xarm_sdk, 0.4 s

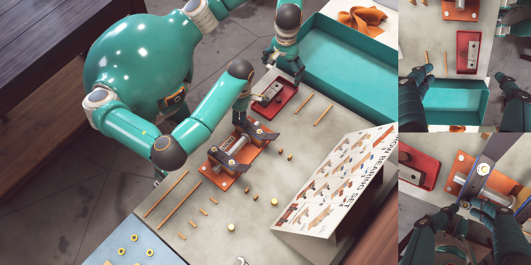R 396 53 110, -1 1 -100, 45 -90 -1, 20, tips 0 -19 145, 12 18 147, -12 17 146. L 421 236 175, -1 0 -100, -100 4 1, 115, tips 0 66 145, 12 -65 147, -12 -65 147. Base. Camera 816 -483 1209, -39 32 -86, 76 64 -11
right.set_servo_cartesian([396.2, 53.2, 110.1, -179.5, 0.1, 26.4])
right.set_gripper_position(132)
right.move_thumb(0.0, -18.9, 145.4)
right.move_index(11.5, 18.0, 147.0)
right.move_middle(-11.5, 17.4, 146.5)
left.set_servo_cartesian([420.8, 236.4, 175.3, 179.7, 0.1, -92.3])
left.set_gripper_position(774)
left.move_thumb(0.0, 66.4, 145.2)
left.move_index(11.5, -65.4, 146.5)
left.move_middle(-11.5, -65.4, 146.8)
base.move(0.0, 0.0, 0.0)

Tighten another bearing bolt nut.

right.set_servo_cartesian([394.5, 51.8, 109.6, -179.3, -0.1, 81.1])
right.set_gripper_position(135)
right.move_thumb(0.0, -19.2, 145.5)
right.move_index(11.5, 18.1, 147.0)
right.move_middle(-11.5, 16.8, 146.4)
left.set_servo_cartesian([420.7, 236.5, 175.1, 179.7, 0.1, -92.3])
left.set_gripper_position(776)
left.move_thumb(0.0, 66.8, 145.2)
left.move_index(11.5, -65.8, 146.4)
left.move_middle(-11.5, -65.8, 146.7)
